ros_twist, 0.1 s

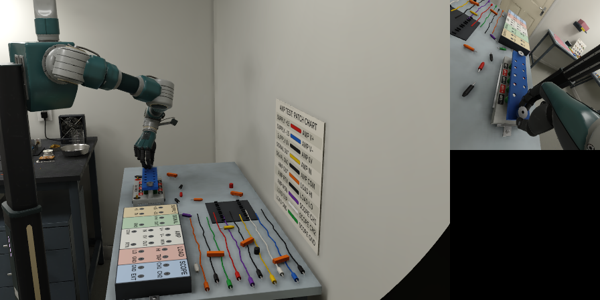R 430 44 91, 1 0 -100, -80 -60 -1, 21, tips 15 28 125, 24 63 125, 6 63 126, -10 40 66, -22 39 60. Base. Camera -447 -1554 627, 61 75 -26, 78 -63 -1

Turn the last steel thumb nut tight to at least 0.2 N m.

twist: {linear: {x: 0.004, y: -0.004, z: -0.001}, angular: {x: 0.00, y: 0.02, z: -1.94}}
gripper: {position: 0.018}
thumb: {thumb_x: 0.006, thumb_y: 0.048, thumb_z: -0.009}
index: {index_x: 0.000, index_y: 0.000, index_z: 0.000}
middle: {middle_x: 0.000, middle_y: 0.000, middle_z: 0.000}
ring: {ring_x: 0.000, ring_y: 0.000, ring_z: 0.000}
little: {little_x: 0.000, little_y: 0.000, little_z: 0.000}
cmd_vel: {linear: {x: 0.000, y: 0.000}, angular: {z: 0.00}}
